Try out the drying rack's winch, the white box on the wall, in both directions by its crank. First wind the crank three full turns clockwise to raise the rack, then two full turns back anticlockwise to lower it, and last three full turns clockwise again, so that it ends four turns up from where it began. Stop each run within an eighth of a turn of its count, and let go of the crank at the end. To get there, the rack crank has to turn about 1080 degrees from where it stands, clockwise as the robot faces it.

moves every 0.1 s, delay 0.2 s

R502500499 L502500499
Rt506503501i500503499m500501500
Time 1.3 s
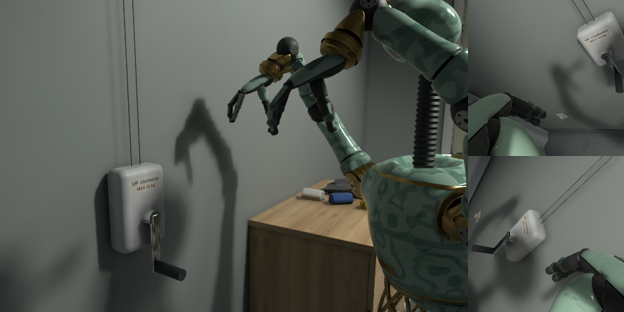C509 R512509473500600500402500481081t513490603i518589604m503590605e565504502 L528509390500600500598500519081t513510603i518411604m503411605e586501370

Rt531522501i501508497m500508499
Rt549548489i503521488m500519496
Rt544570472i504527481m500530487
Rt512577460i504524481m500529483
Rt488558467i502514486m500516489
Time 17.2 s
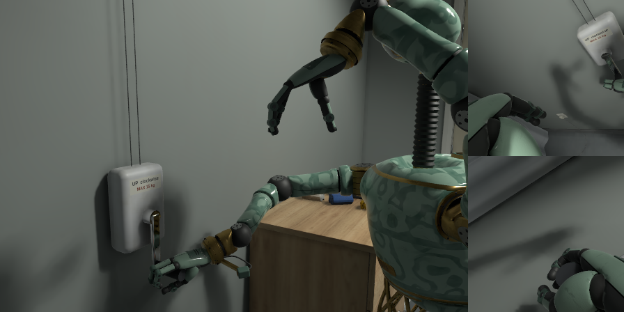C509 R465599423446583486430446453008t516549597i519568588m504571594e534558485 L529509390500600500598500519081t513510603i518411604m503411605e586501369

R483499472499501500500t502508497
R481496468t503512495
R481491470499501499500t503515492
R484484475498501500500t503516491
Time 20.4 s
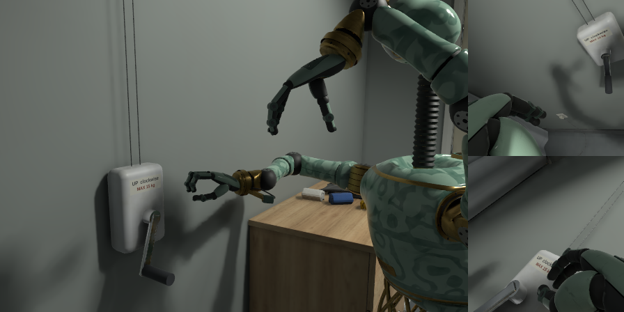C509 R479558448431562463444422474007t516550597i519568588m504571594e549547519 L528509390500600500598500519081t513510603i518411604m503411605e586501370

R498541494510500493500e488509488
R495540489510500493500e485510482
R493537484509500494500
R490534480508500495500
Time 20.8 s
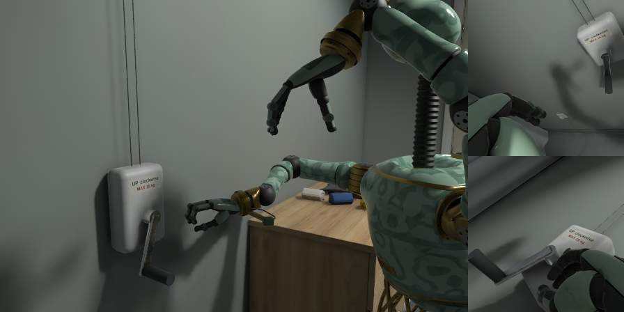C509 R480577448438574474436433462007t516550597i519568588m504571594e547549517 L528509390500600500598500519081t513510603i518411604m503411605e586501370

R488531476507500496500
R486526473505500497500
R485520471503500498500
R484514469
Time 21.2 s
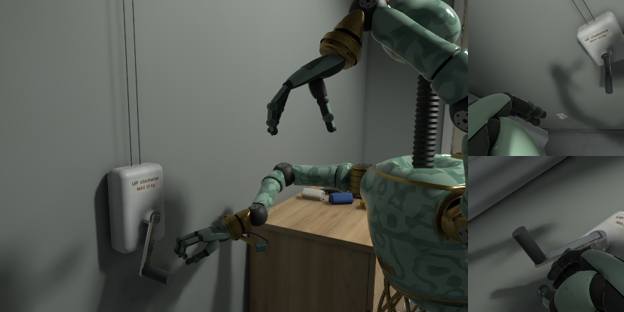C509 R475593440444581484431444454007t516550597i519568588m504571594e539553506 L528509390500600500598500519081t513510603i518411604m503411605e586501370

R484509471500500499500
R486504474500500500500
R486502477500500500500
R486503475i502503500
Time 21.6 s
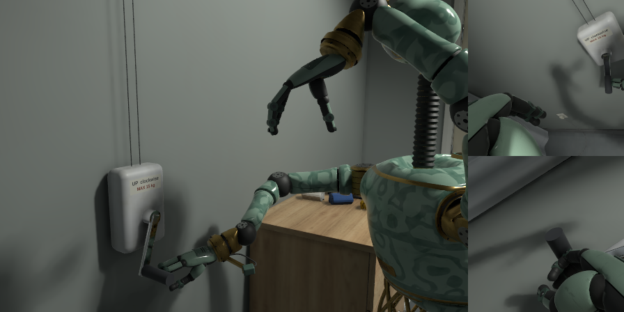C509 R468600429446583487430446453006t516550597i518566588m504571594e534557490 L529508390500600500598500519081t513510603i518411604m503411605e586501370

R487503477502499498500
R490504482
hold
hold
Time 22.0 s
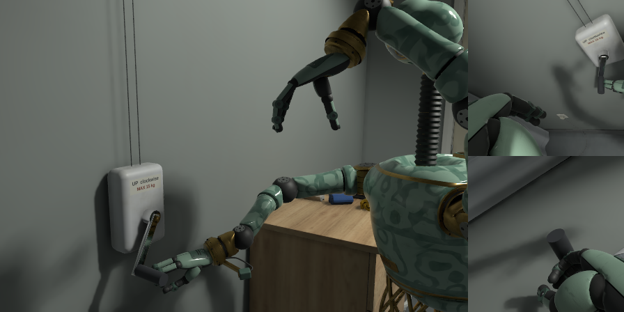C509 R465599424443581484432443455006t516550597i516566588m504571594e534559481 L530508391500600499598500519081t513510603i518411604m503411605e585502369

R504502497e500492512
R514499500e500489521
R525497496505500498500e500490518
R533497491504500500500
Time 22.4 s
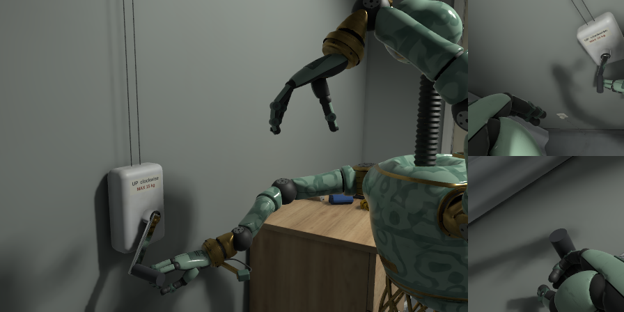C509 R465599422444581483432443455006t516550597i517567588m504571594e534559481 L529509390500600500598500520081t513510603i518411604m503411605e585502368

R532494486503500503500
R523491482503500505500
R507490477503499505500
R492490474503499505500
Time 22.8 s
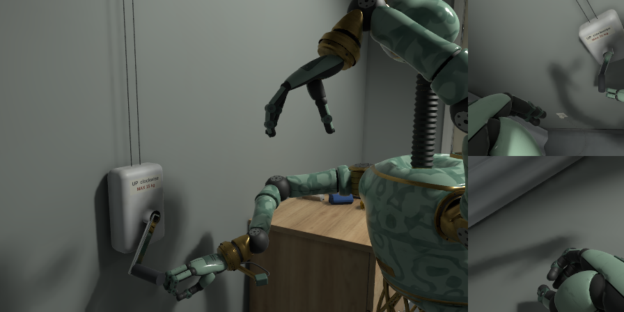C509 R475599417443581487432444452006t516550597i519567588m504571594e533557485 L528509389500600500598500519081t513510603i518411604m503411605e587501369

R482490477503499505500
R480491483502499504500
R488494491
R498497498
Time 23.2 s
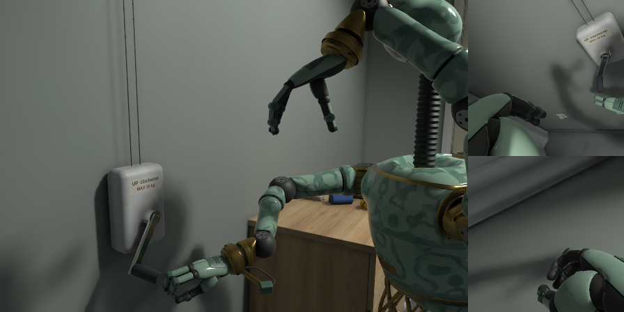C509 R473594407437577490437441449006t516550597i519567588m504571594e534556474 L528509390500600500598500519081t513510603i518411604m503411605e586501370

R503498501
hold
R500500504
R491501509
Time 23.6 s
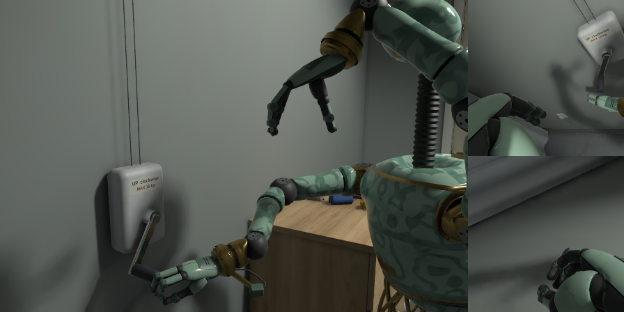C509 R470593404435576490438440448006t516550597i519567588m504571594e534556470 L528509389500600500598500519081t513510603i518411604m503411605e586501369

R482501515
R476500519
R474499520
R480499517
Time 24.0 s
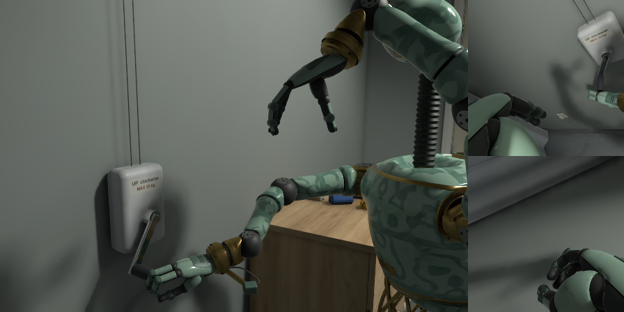C509 R465593407435576490438440449006t516550597i519567588m504571594e534556471 L528509389500600500598500519081t513510603i518411604m503411605e586501369

R488499512
R495499506
hold
R503499502
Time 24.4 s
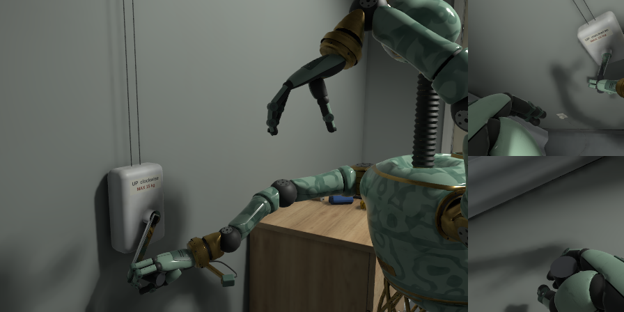C509 R455593414436576490438440449006t516550597i519567588m504571594e534557470 L528509390500600500598500519081t513510603i518411604m503411605e586501369

hold
hold
hold
hold
R503500502
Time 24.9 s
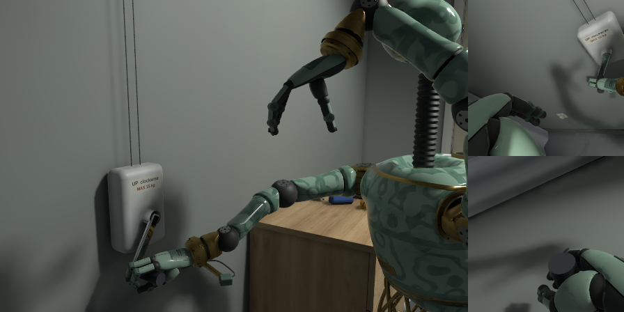C509 R455593414435576490438440449006t516550597i519567588m504571594e534557470 L528509389500600500598500519081t513510603i518411604m503411605e586501369

R504500503
hold
hold
hold
R502496499
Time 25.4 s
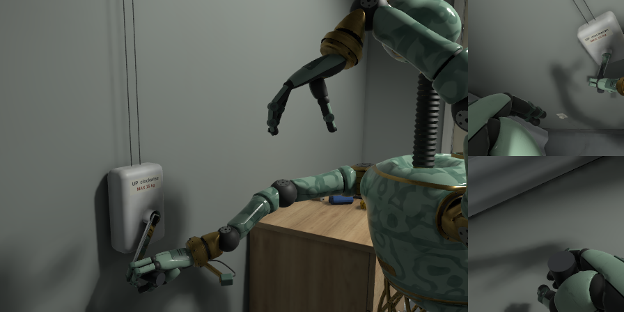C509 R455593414435576490438440449006t516550597i519567588m504571594e534557471 L528509389500600500598500519081t513510603i518411604m503411605e586501369

R500492497500500501500
R499489496499500501500
R498486495498500501500t500500499
R497480493498501502500t500505496
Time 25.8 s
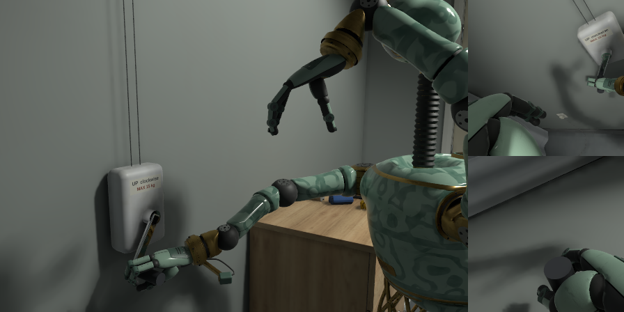C509 R454591413435575490439440449008t516548598i519567588m504571594e534556469 L528509390500600500598500519081t513510603i518411604m503411605e586501369

R497475491498501502500t501516490
R498470490497501502500t500527485
R500465493496501502500t498528485
R504462497495501503500t496525485 L508499501
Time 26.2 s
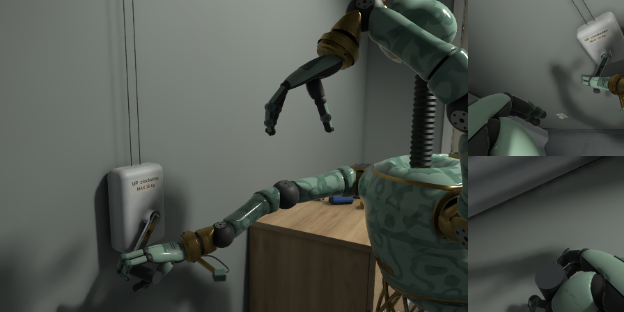C509 R451586410433573487441436451020t518537601i519567588m504571594e535556464 L527509390501600500598499519081t513510603i518411604m503411605e587501369

R507459502494502504500t494521486
R509459505494501503500t495519487
R509459507493500503500 L506500504
R510459509493500503500e500492500 L505500504
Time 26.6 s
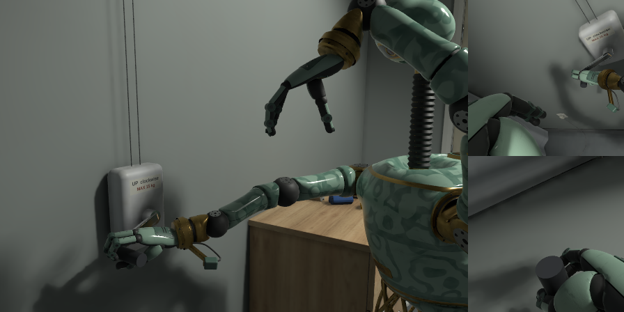C509 R447573404428567482444429457010t514546598i519567588m504571594e536552461 L528509389500600500598500519081t513510603i518411604m503411605e588500369

R512459513493500504500
R514460518493500504500t500518487
R517460522494500504500t501519486
R520462527494500503500t502520485
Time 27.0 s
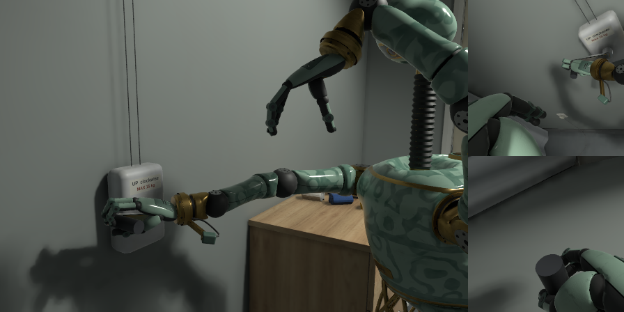C509 R447558404424560474450421465009t513547597i519567588m504571594e535547464 L528509389500600500598500519081t513510603i518411604m503411605e588500370

R522465530494499503500t502520485
R525470534495499503500t502519485e501495532
R529474538496499503500t502518486
R531481542496499502500
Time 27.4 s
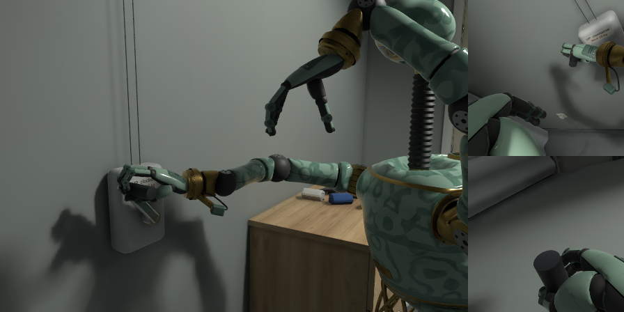C509 R452544413421553468455415472007t514549597i519567588m504571594e534541478 L527509389501600500598499519081t513510603i518411604m503411605e588500370

R532487543497499502500t502519485
R530495541498499501500
R526501538498499501500t502520484
R520504531t502520484
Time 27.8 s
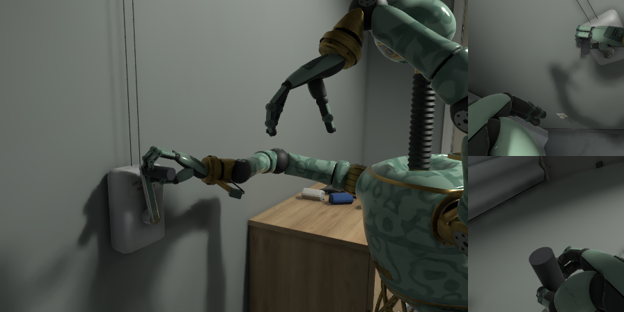C509 R461539426420549465458413474014t516549598i520573589m504578595e537539498 L528509388500600500598500519081t513510603i518411604m503411605e588500370

R514506522499500499500t502521483
R508506513499500499500
R504504507 L499501502
L500501502
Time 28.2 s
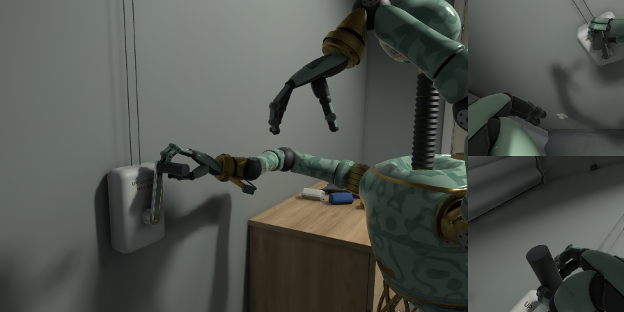C509 R468540434421549464459413473019t516550598i521579589m505583595e541541508 L529509389500600500598500519081t513510603i518411604m503411605e588500370

hold
R503504506
R499504499496499499500
R495505492493499498500
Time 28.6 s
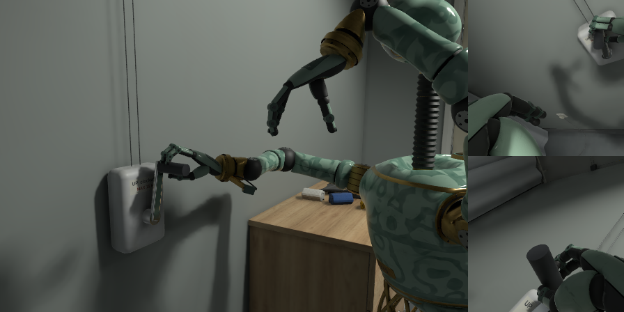C509 R468540434421549464459413474019t516550597i521580589m505583595e541541508 L528509389500600500598500519081t513510603i518411604m503411605e587500370

R493506487489497496500
R490507482487496495500
R492506483488496495500
R499501490490497496500t504510490
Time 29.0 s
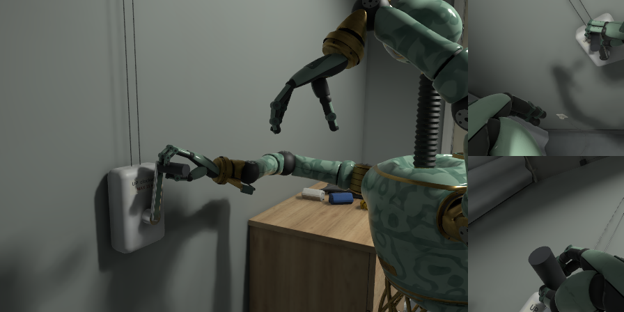C509 R466541431424547455456412483008t515555594i520573588m504578594e539543503 L529509391500600500598500519081t513510603i518411604m503411605e586501370

R504500497494498498500
hold
Rt501506494
R501500502t504506494e498504496 L501500502
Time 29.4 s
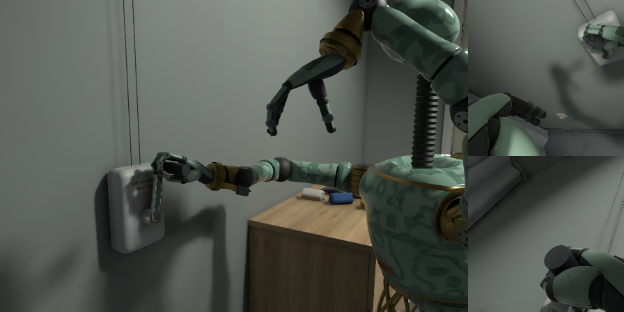C509 R464541426428544447452412492000t520563588i520571588m504571594e537547499 L528509389500600500598500519081t513510603i518411604m503411605e586501369

R501499501e499505498
hold
hold
Rt493502500
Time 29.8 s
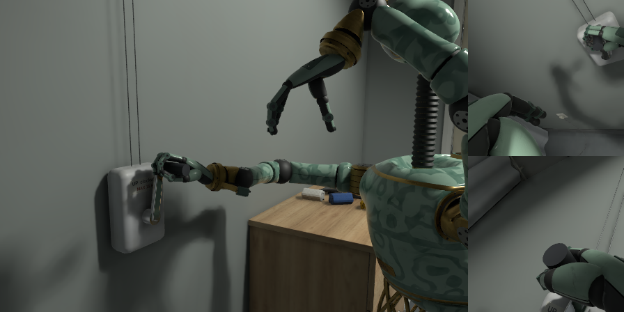C509 R464542427428544447453412492000t525563587i520571588m504571594e536548499 L528509390500600500598500519081t513510603i518411604m503411605e586501370

Rt491485513
Rt499484511
Rt502488507 L502501499
Rt504486506
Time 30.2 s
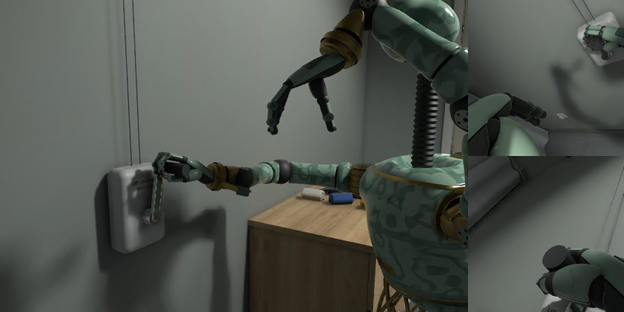C509 R464541427427544447453412492000t520557594i519569588m504571594e536548500 L529508390500600500598500519081t513510603i518411604m503411605e587501369

Rt502501498
Rt501509492
Rt501514489
Rt501510491
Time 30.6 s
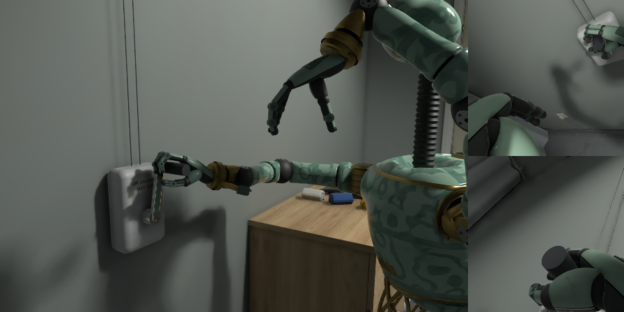C509 R464541427428544447452412492009t524548598i519568588m504571594e536548499 L528509390500600500598500519081t513510603i518411604m503411605e586501369

hold
hold
Rt500502498
hold
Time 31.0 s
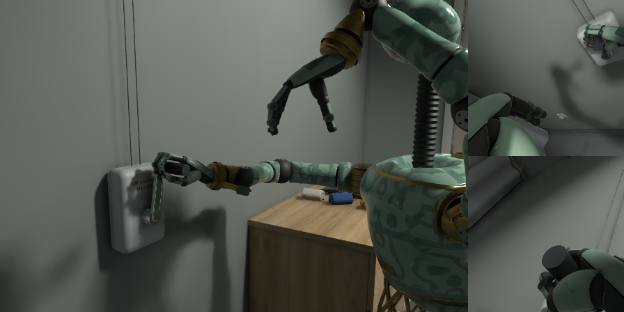C509 R464541427428544447452412492000t525559589i519568588m504571594e536548499 L528509390500600500598500519081t513510603i518411604m503411605e586501369

R503500503503501501500
R505501507505501501500
R507501510506501501500
R510501512506501501500
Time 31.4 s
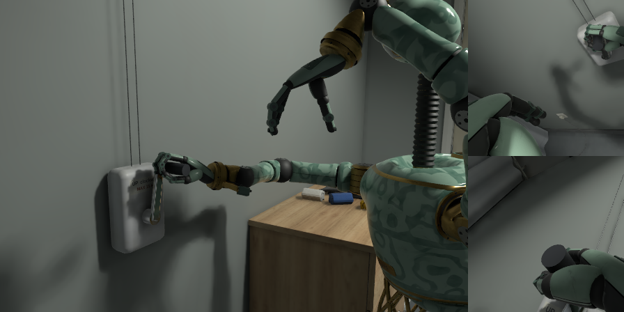C509 R465542428427545449453412489000t526559588i519568588m504571594e537548500 L528509390500600500598500519081t513510603i518411604m503411605e586501369

R512503515506501501500
R515505521507501501500t499501499m500497499
R520508530507501501500m499495499
R525513538507501500500t499500500
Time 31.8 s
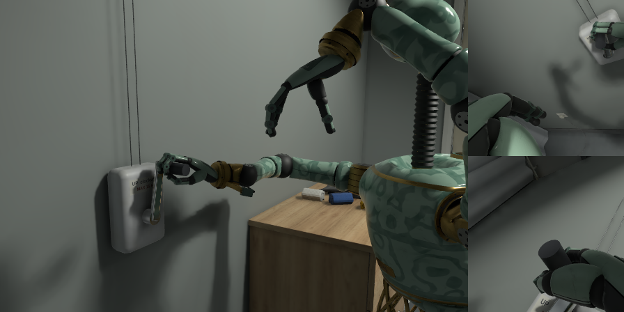C509 R466543431426550454453414480002t525560587i520571589m505577595e539545505 L527509387501600501598499519081t513510603i518411604m503411605e587501369

R525522539507501498500
R520530534507501496500
R514539526508500494500
R509546519510500492500t500499501
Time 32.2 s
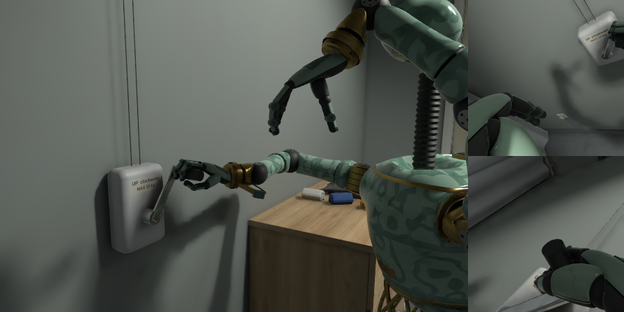C509 R475550443428558462451418469004t524560587i520573589m505579595e547544517 L529509389500600500598500519081t513510603i518411604m503411605e587500370

R504552512512500491500
R497555502514500490500e488507488
R491555493515501489500t500499501e483504482
R487554486515501489500e480504477
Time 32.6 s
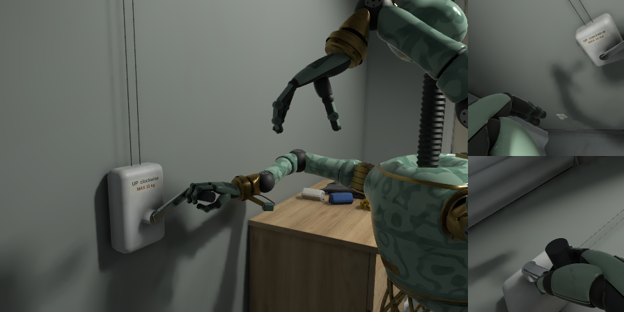C509 R480566452434570472444430457002t524559588i519573587m504575594e550545521 L531508391500600500598500519081t513510603i518411604m503411605e586501370

R483551480514500490500
R483548477512501492500t499499501 L495502494
R483542474510501495500t499500501
R481538470508501496500
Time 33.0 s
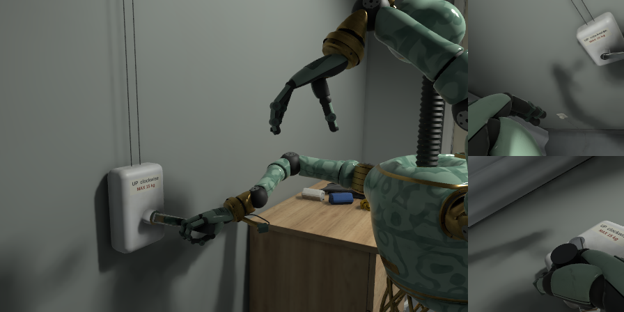C509 R477585448444582486435447446000t524558589i519568588m504571594e543546512 L529509390500600500598500519081t513510603i518411604m503411605e585502370

R478532464506502498500t500492504
R475526459t501488506
R473515455502502501500t501487506
R472504453500503502500t500488504
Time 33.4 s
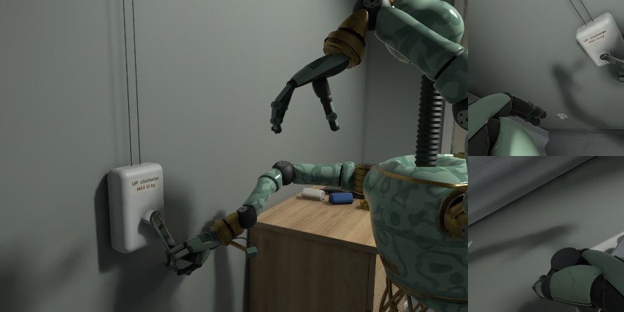C509 R469597437447585492433453443004t524553593i519568588m504571594e535550496 L530508391500600499598500519081t513510603i518411604m503411605e585502369

R473490453498503503500t500496501
R477476456496503503500t500503499
R483463464495503504500
R488458472494503504500
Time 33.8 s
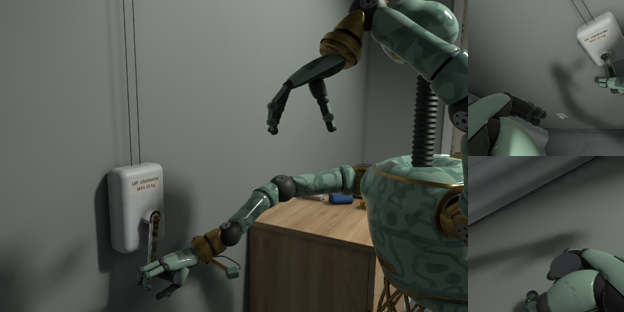C509 R458597420443582489435447446021t523536599i519568588m504571594e533556476 L528509390500600500598500519081t513510603i518411604m503411605e586502368

R492458480492504505500 L503500501
R498452487491503506500
R504451495491502506500
R508452500490502505500
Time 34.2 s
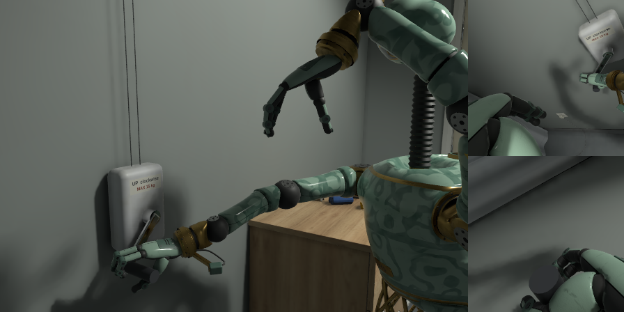C509 R449584408437575481439436453027t524529602i519568588m504571594e536555461 L526509388501600500598499519081t513510603i518411604m503411605e587501369

R510454502490501505500
R510456502491501505500
R512458506491500505500e496490512
R516458512491500505500e494491521
